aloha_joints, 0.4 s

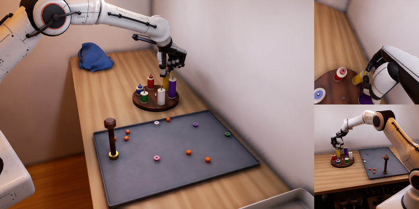R joints 0 50 61 11 39 -42, 883 68 101, 3 1 -100, 95 32 3, 5, tips 24 48 154, 25 84 156, 9 64 89, -14 60 80, -31 60 72. Torso joints 521. Base. Camera 112 -676 603, 58 62 -53, 73 -68 1
[-0.003, 0.875, 1.057, 0.188, 0.684, -0.739, 0.04, 0.024, 0.048, 0.154, 0.025, 0.084, 0.156, 0.009, 0.064, 0.089, -0.014, 0.060, 0.080, -0.031, 0.060, 0.072, 0.521, 0.000, 0.000, 0.000]

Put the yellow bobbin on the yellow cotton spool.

[-0.004, 0.877, 1.060, 0.191, 0.678, -0.738, 0.00, 0.025, 0.050, 0.154, 0.026, 0.082, 0.155, 0.009, 0.064, 0.089, -0.015, 0.061, 0.079, -0.030, 0.059, 0.073, 0.521, 0.000, 0.000, 0.000]
